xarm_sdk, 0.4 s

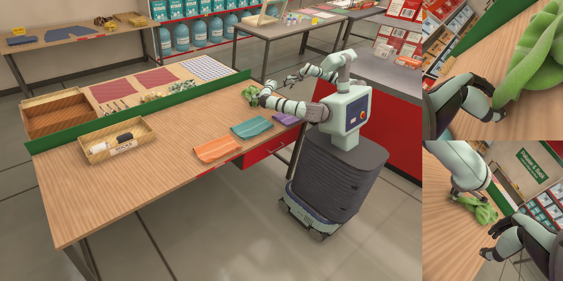R 556 -74 902, 9 2 -100, 96 25 10, 30, tips 12 18 104, 18 61 105, 3 61 105. L 663 146 765, 0 1 -100, -59 -80 -1, 37, tips 13 -15 104, 17 -65 105, 4 -65 105. Base. Camera -516 1408 1814, 62 -45 -64, -58 -81 0
right.set_servo_cartesian([556.2, -73.7, 901.8, 174.4, 0.1, 104.5])
right.set_gripper_position(321)
right.move_thumb(12.4, 17.7, 104.4)
right.move_index(17.6, 60.6, 105.3)
right.move_middle(3.4, 60.9, 105.0)
left.set_servo_cartesian([663.2, 145.6, 765.0, -179.7, 0.1, -36.4])
left.set_gripper_position(394)
left.move_thumb(12.6, -14.6, 104.2)
left.move_index(17.4, -64.6, 105.1)
left.move_middle(3.6, -64.5, 105.2)
base.move(0.0, 0.0, 0.0)

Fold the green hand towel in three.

right.set_servo_cartesian([556.2, -73.8, 901.8, 174.4, 0.1, 104.5])
right.move_thumb(12.6, 17.7, 104.4)
right.move_index(17.6, 60.7, 105.3)
left.set_gripper_position(273)
left.move_thumb(12.7, -18.7, 104.2)
left.move_index(17.4, -57.5, 105.0)
left.move_middle(3.6, -56.3, 105.2)
base.move(0.1, 0.0, 0.0)
